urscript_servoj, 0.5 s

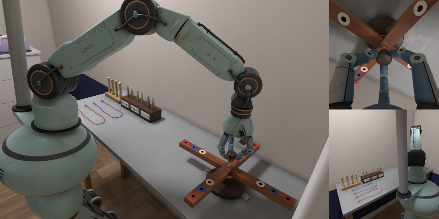R joints 58 46 73 7 57 -159, 314 -523 135, 0 0 -100, -13 99 0, 26, tips 0 -21 145, 18 10 145, -18 10 145. Torso joints 287. Base. Camera -256 -752 575, 65 62 -44, 70 -71 3
servoj([1.0127, 0.8096, 1.2758, 0.1259, 0.9940, -2.7779])
rq_move(208)
set_thumb([0.000, -0.021, 0.145])
set_index([0.018, 0.010, 0.145])
set_middle([-0.018, 0.010, 0.145])
set_torso([0.287])
set_base([0.000, 0.000, 0.0000])

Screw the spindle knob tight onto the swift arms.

servoj([1.0103, 0.8391, 1.2881, 0.1295, 0.9518, -2.7820])
rq_move(236)
set_thumb([0.000, 0.000, 0.134])
set_index([-0.007, -0.006, 0.128])
set_middle([0.008, -0.007, 0.127])
